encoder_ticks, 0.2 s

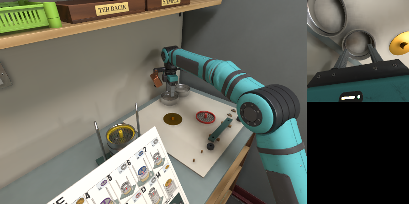R joints 9 33 63 0 84 -83, 968 -137 873, 0 0 -100, -96 27 0, 58. Base. Camera 252 413 1407, 71 -43 -56, -54 -84 -3
2145,2425,2760,2048,3003,1106,58,0,0,2048

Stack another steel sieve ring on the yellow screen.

2144,2425,2776,2048,2987,1108,58,0,0,2048
